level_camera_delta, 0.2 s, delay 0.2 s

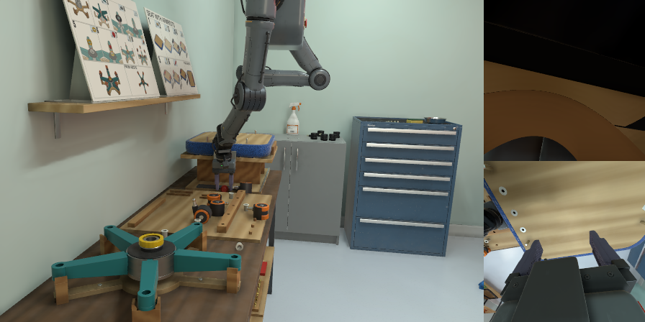R 14 163 1892, 0 100 0, 15 0 99, 94. L -65 446 1681, 2 99 13, 100 -1 -7, 48. Base. Camera 474, 1 19 98, 100 -3 0

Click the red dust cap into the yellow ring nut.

R500499501 L500507501500500502475 B500500500
